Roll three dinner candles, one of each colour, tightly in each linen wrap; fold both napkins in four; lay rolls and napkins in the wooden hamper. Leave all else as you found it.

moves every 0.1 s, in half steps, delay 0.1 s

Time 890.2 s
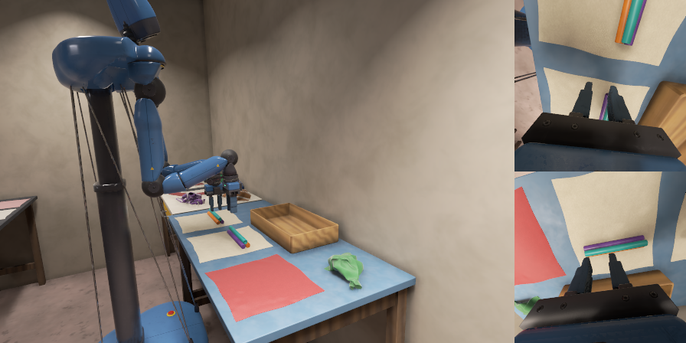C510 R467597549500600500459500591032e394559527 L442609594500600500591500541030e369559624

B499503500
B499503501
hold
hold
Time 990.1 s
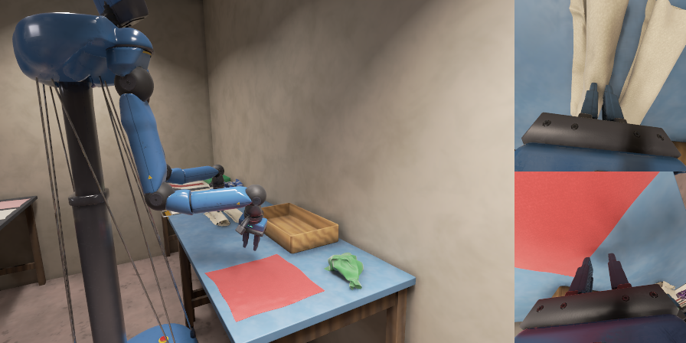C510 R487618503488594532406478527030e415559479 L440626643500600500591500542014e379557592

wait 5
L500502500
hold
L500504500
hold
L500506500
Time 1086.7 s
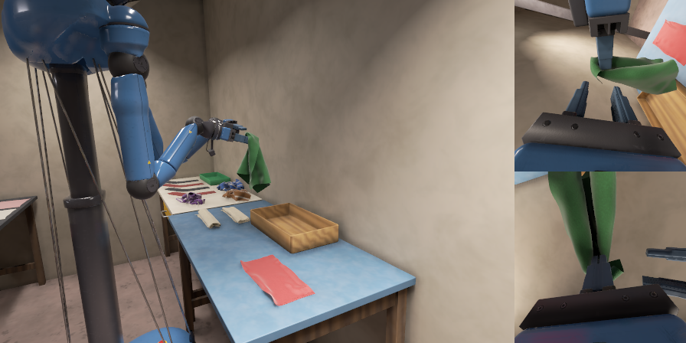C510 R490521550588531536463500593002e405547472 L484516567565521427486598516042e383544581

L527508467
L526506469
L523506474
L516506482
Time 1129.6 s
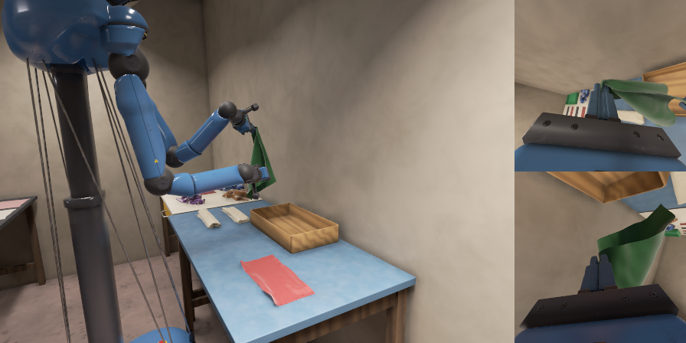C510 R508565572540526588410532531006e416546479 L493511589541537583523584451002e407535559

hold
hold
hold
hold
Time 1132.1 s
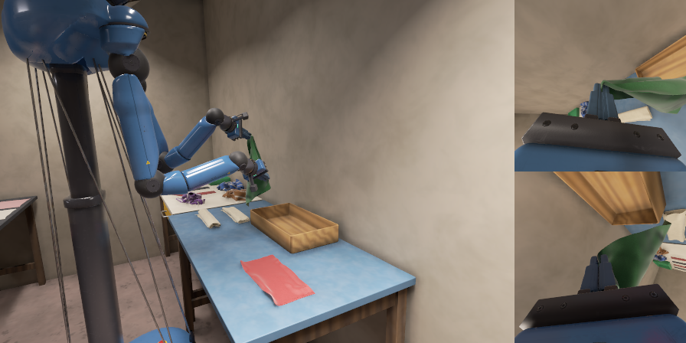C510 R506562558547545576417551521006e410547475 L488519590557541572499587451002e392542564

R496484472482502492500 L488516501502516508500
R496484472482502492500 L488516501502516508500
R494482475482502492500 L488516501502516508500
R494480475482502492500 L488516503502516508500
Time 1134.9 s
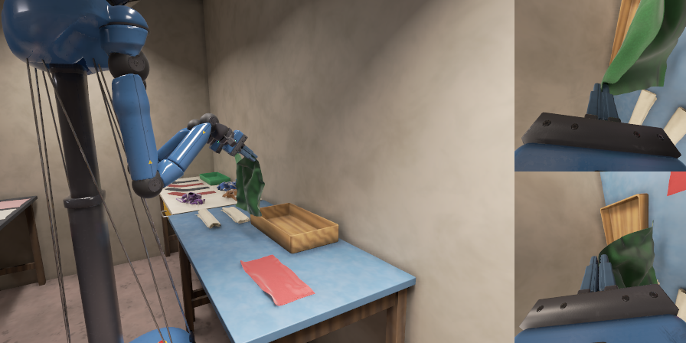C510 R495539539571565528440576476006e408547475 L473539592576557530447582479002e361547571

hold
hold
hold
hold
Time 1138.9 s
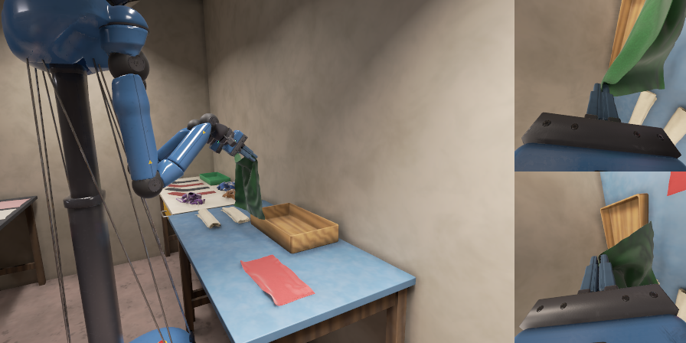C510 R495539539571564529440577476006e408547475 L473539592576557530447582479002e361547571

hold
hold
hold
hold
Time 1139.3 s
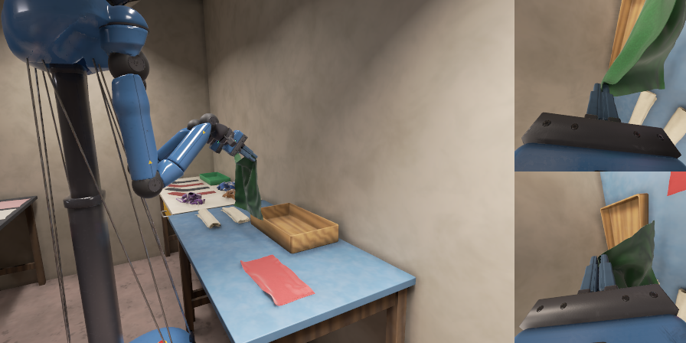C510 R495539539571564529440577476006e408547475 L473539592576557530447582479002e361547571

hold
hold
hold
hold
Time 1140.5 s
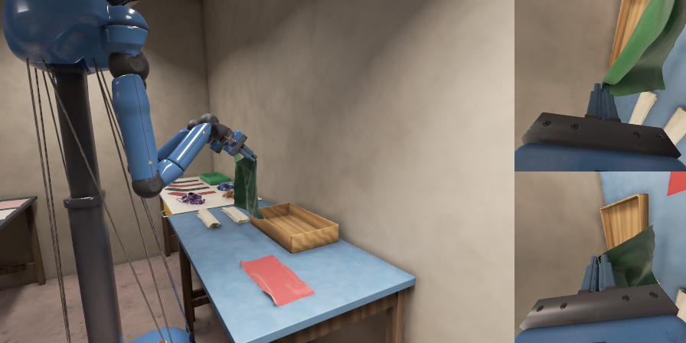C510 R495539539571564528440576476006e408547475 L473539592576557530447582479002e361547571

hold
hold
hold
hold
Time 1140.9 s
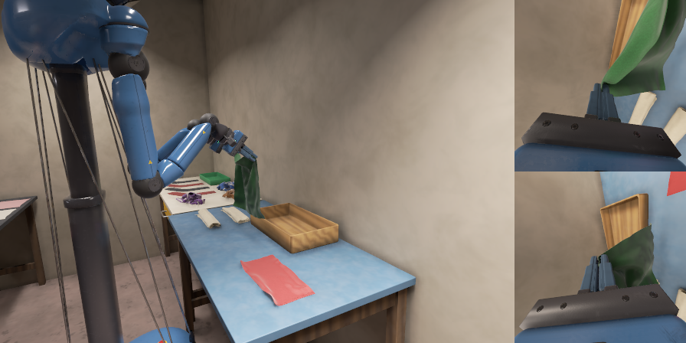C510 R495539539571564528440576476006e408547475 L473539592576557530447582479002e361547571

hold
hold
hold
hold
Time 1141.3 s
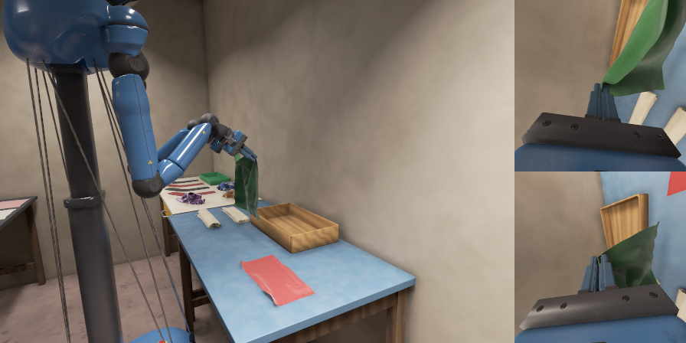C510 R495539539571564529440577476006e408547475 L473539592576557530447582479002e361547571

hold
hold
hold
hold
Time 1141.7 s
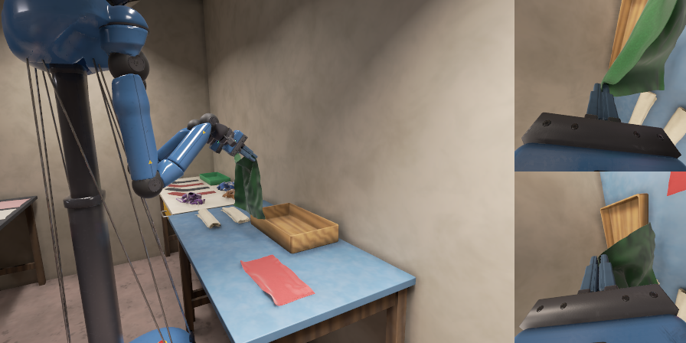C510 R495539539571564529440576476006e408547475 L473539592576557530447582479002e361547571

hold
hold
hold
hold
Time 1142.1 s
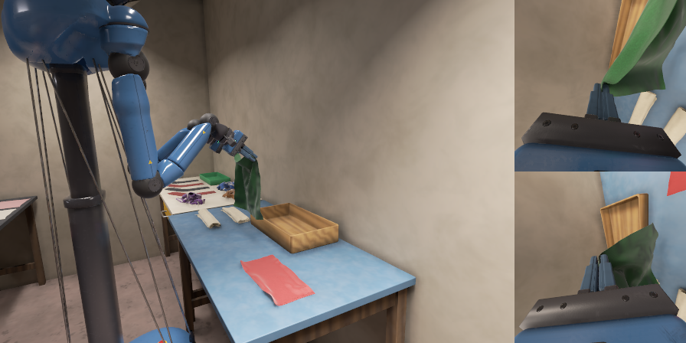C510 R495539539571564528440576476006e408547475 L473539592576557530447582479002e361547571

hold
hold
hold
hold
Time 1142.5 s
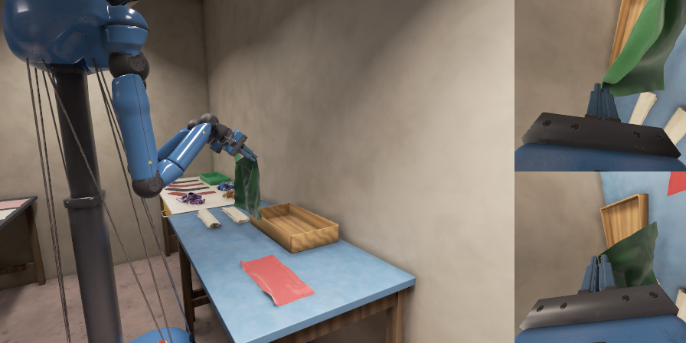C510 R495539539571564529440577476006e408547475 L473539592576557530447582479002e361547571

hold
hold
hold
hold
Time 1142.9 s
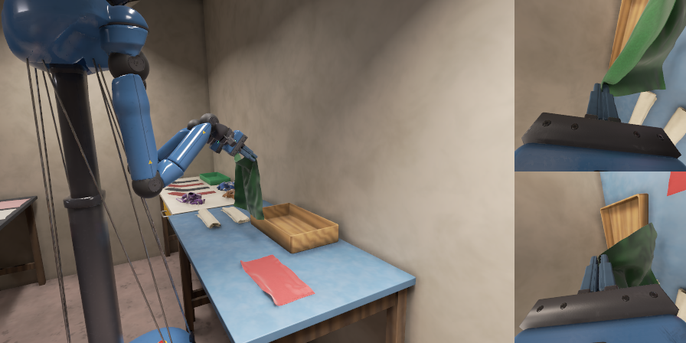C510 R495539539571564528440576476006e408547475 L473539592576557530447582479002e361547571

hold
hold
hold
hold
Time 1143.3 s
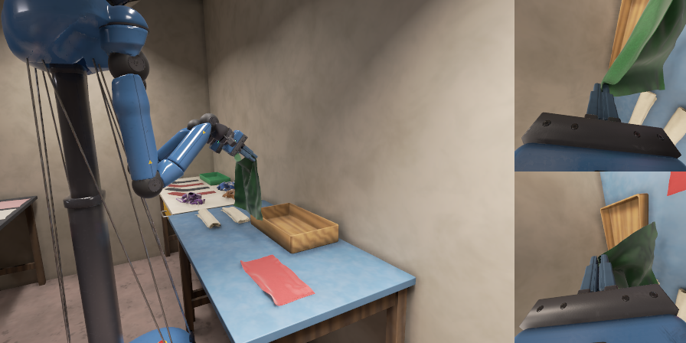C510 R495539539571564528440576476006e408547475 L473539592576557530447582479002e361547571

hold
hold
hold
hold
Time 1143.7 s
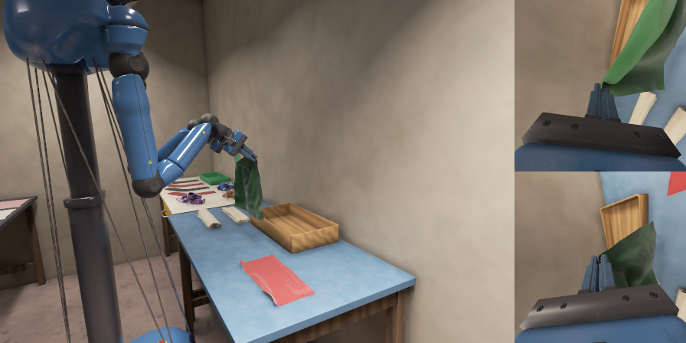C510 R495539539571564528440576476006e408547475 L473539592576557530447582479002e361547571

hold
hold
hold
hold
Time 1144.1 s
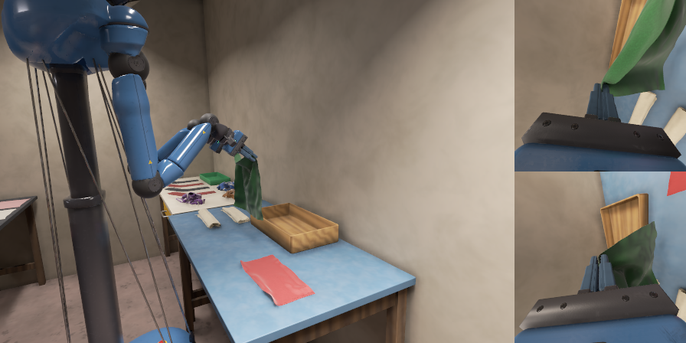C510 R495539539571564528440576476006e408547475 L473539592576557530447582479002e361547571

hold
hold
hold
hold
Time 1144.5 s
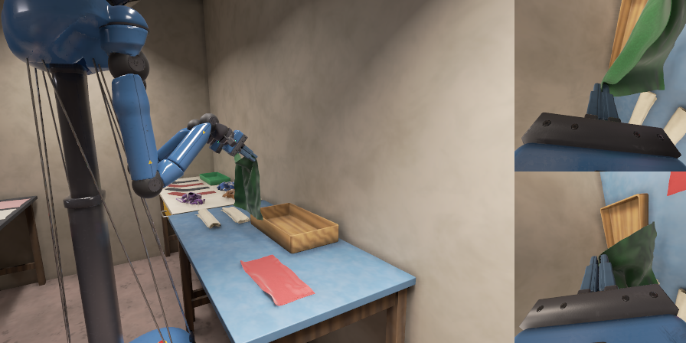C510 R495539539571564529440576476006e408547475 L473539592576557530447582479002e361547571

hold
hold
hold
hold
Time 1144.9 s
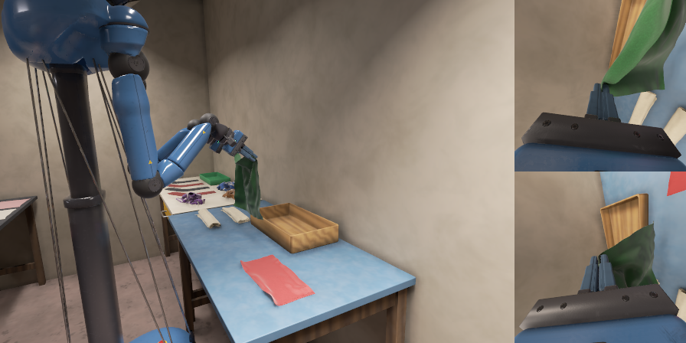C510 R495539539571564528440577476006e408547475 L473539592576557530447582479002e361547571

hold
hold
hold
hold
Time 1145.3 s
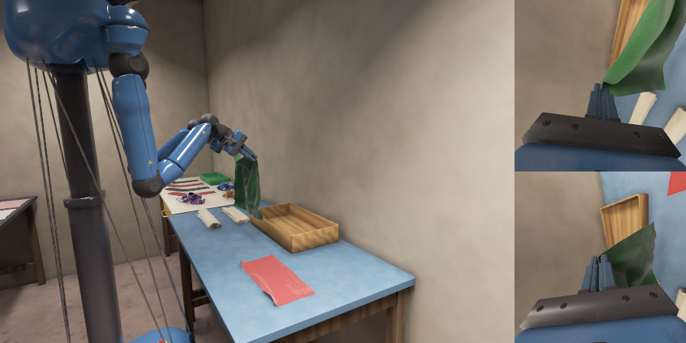C510 R495539539571564529440577476006e408547475 L473539592576557530447582479002e361547571

hold
hold
hold
hold
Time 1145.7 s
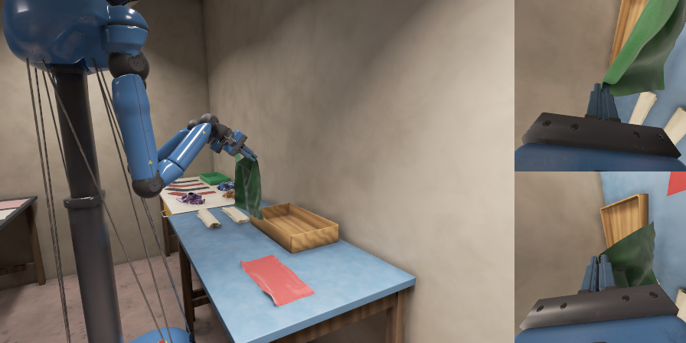C510 R495539539571564529440577476006e408547475 L473539592576557530447582479002e361547571

hold
hold
hold
hold
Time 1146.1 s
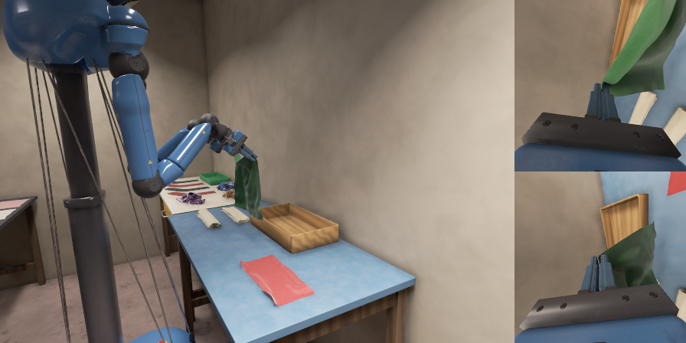C510 R495539539571564528440576476006e408547475 L473539592576557530447582479002e361547571

hold
hold
hold
hold
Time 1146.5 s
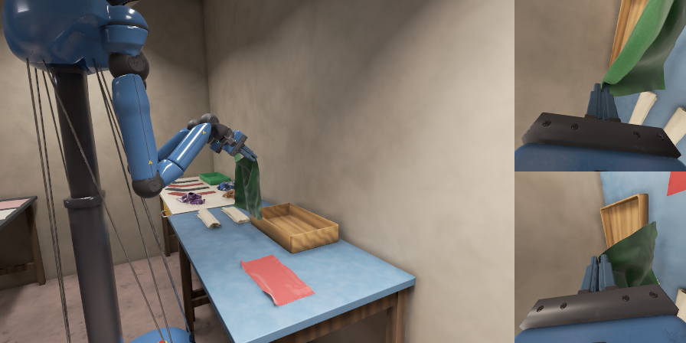C510 R495539539571564528440576476006e408547475 L473539592576557530447582479002e361547571

hold
hold
hold
hold
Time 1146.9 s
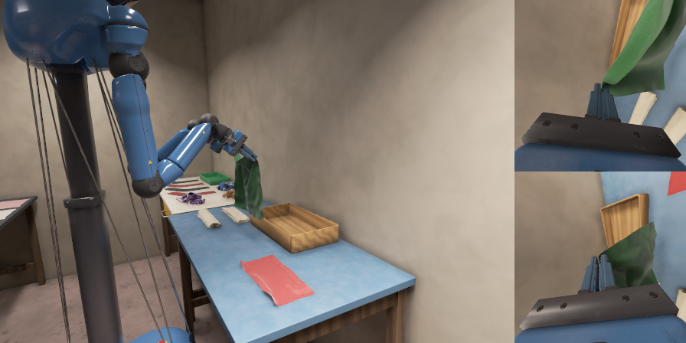C510 R495539539571564529440577476006e408547475 L473539592576557530447582479002e361547571

hold
hold
hold
hold
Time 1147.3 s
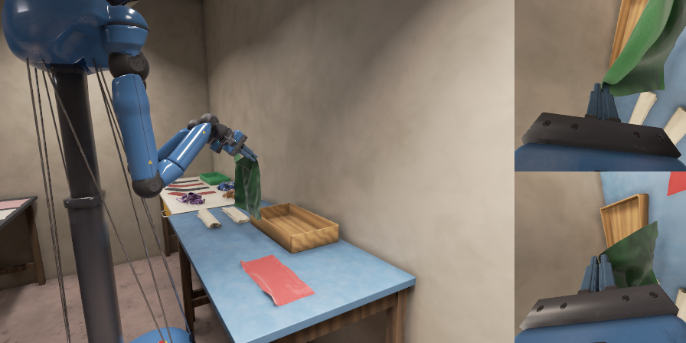C510 R495539539571564529440576476006e408547475 L473539592576557530447582479002e361547571

hold
hold
hold
hold
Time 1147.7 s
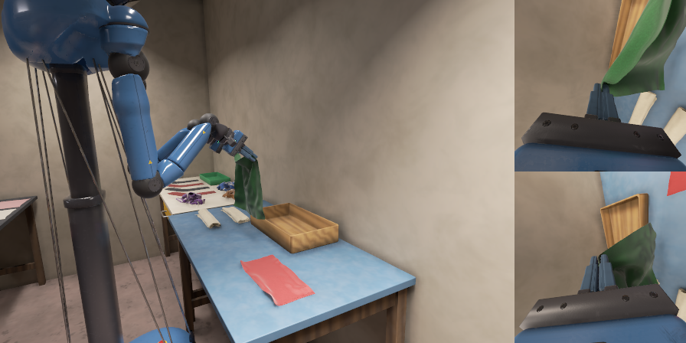C510 R495539539571564529440577476006e408547475 L473539592576557530447582479002e361547571

hold
hold
hold
hold
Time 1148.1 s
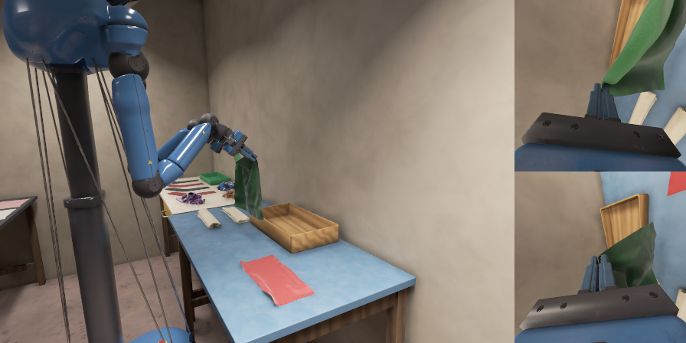C510 R495539539571564529440577476006e408547475 L473539592576557530447582479002e361547571

R500504500 L500504502500500502500
R502508500 L501508504499500504500
R504516499499500504500 L501514506497500507500
R506522501497500507500 L502520508496500509500
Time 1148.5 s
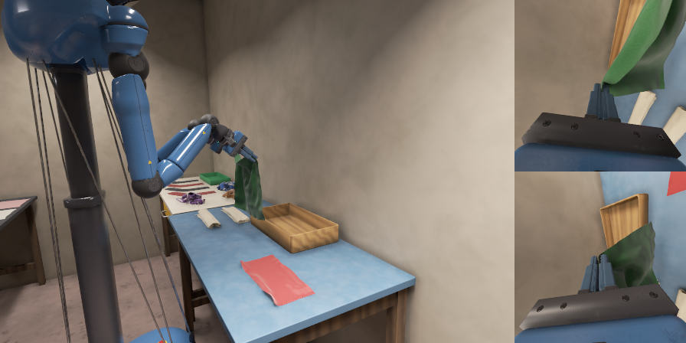C510 R495539539571564528440576476006e408547475 L473539592576558530446581479002e361547571

R508528500496500507500 L504526509496500511500
R510532500496500507500 L505530511494500512500
R510534500498500509500 L505532511495500514500
R510532500498500509500 L505532511495500514500
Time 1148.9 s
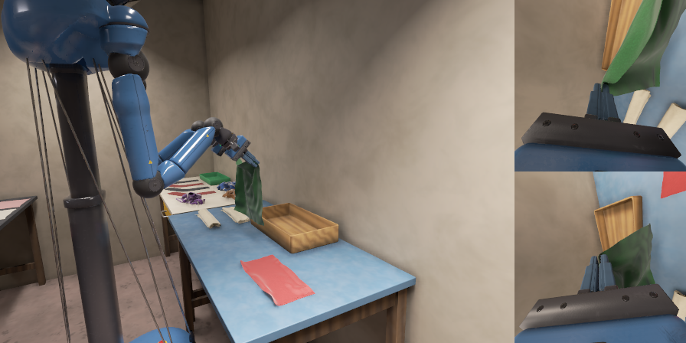C510 R497546539567569527436573474006e409547475 L474545594571565528440576476002e364547571

R510532498496500509500 L505530511495500514500
R508532498496498509500 L505528511495498514500
R508530498497498507500 L504526509494498512500
R508524498497500505500 L502522510496500509500
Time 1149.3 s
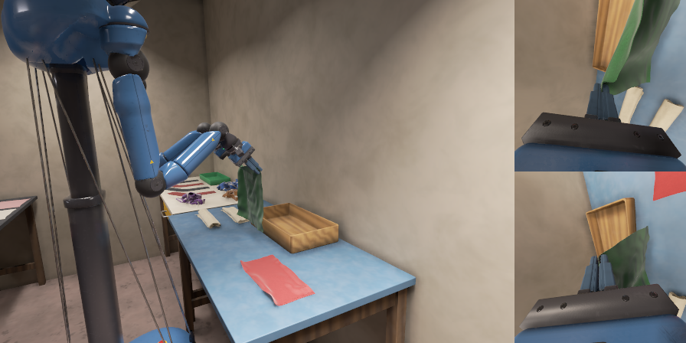C510 R499553539562574525432567472006e410547476 L476552597563573526432568473002e369547572

R504516501499500504500 L501516506497500507500
R502510501 L501510504499500504500
R500506500499500502500
R500500498 L498500500
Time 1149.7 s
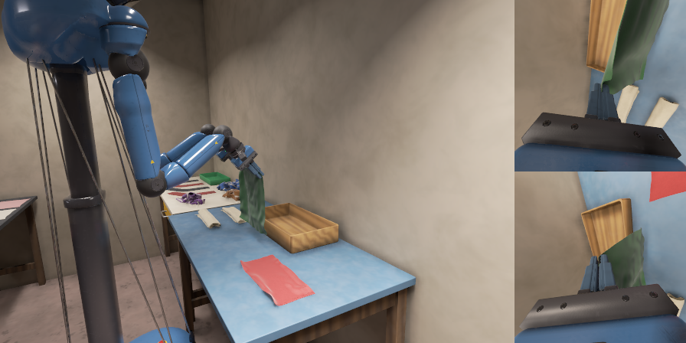C510 R500557539560576525430565471006e411547477 L476556598559577524429564471002e371547573

hold
hold
hold
hold
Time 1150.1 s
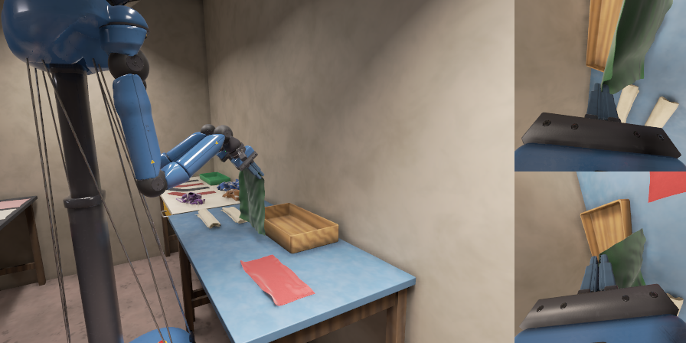C510 R500557539559577524429564471006e411547477 L476556599559577524429564471002e371547573

L500500500
hold
hold
hold
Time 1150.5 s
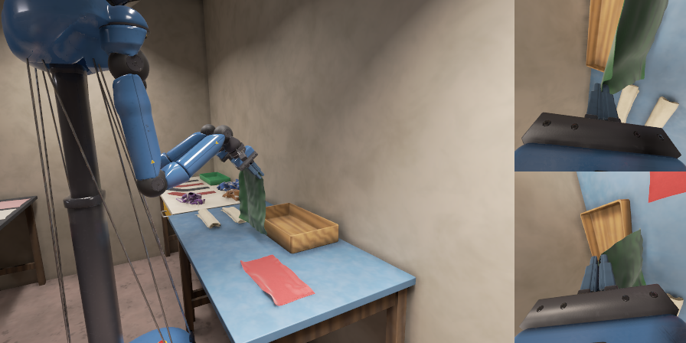C510 R500557539559577524429564471006e411547477 L476556599559577524429564471002e371547573

hold
hold
hold
hold
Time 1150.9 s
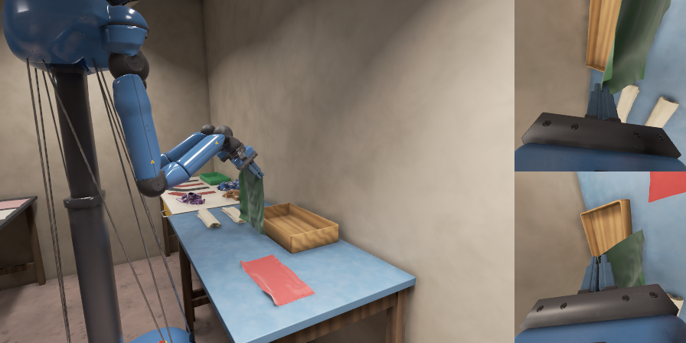C510 R500557539560577524429564471006e411547477 L476556599559577524429564471002e371547573

hold
hold
hold
hold
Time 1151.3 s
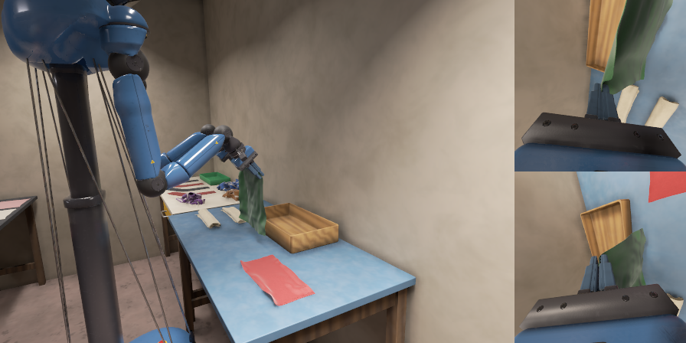C510 R500557539560577524429564471006e411547477 L476556599559577524429564471002e371547573

hold
hold
hold
hold
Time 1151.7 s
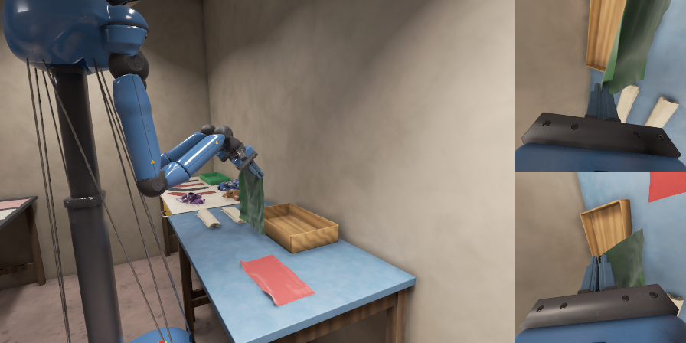C510 R500557539560577524429564471006e411547477 L476556599559577524429564471002e371547573

hold
hold
hold
hold
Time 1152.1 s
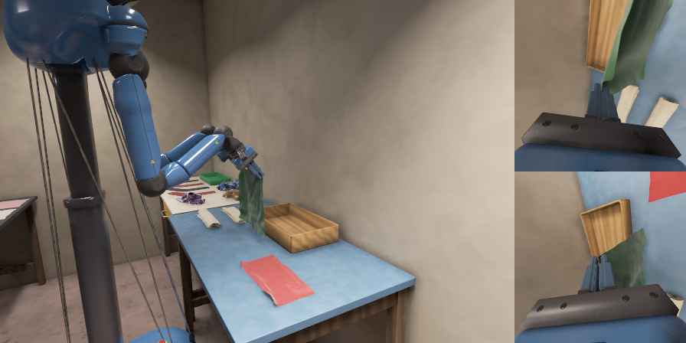C510 R500557539560576524429564471006e411547477 L476556599559577524429564471002e371547573

hold
hold
hold
hold
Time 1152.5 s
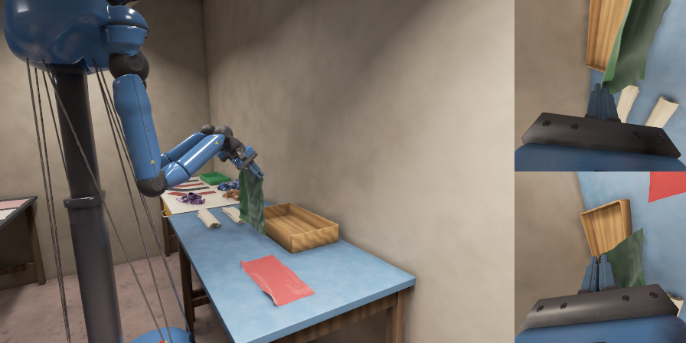C510 R500557539560577524429564471006e411547477 L476556599559577524429564471002e371547573

hold
hold
hold
hold
